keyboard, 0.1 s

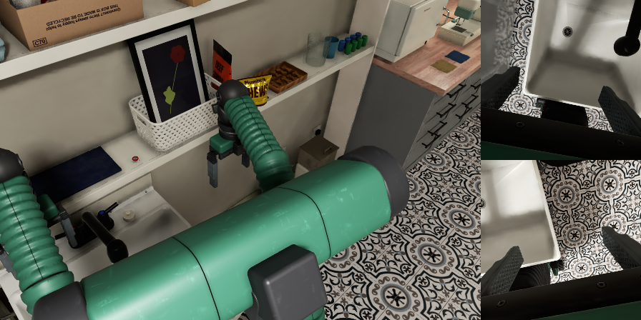R 8 793 794, 1 100 1, 73 -1 68, 110. L -384 749 479, 1 100 1, 73 -1 68, 110. Base. Camera 1034, 3 68 73, 100 -5 0

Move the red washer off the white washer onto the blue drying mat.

R> d1 w1 L> d1 w1 B 2 -20 -1.9
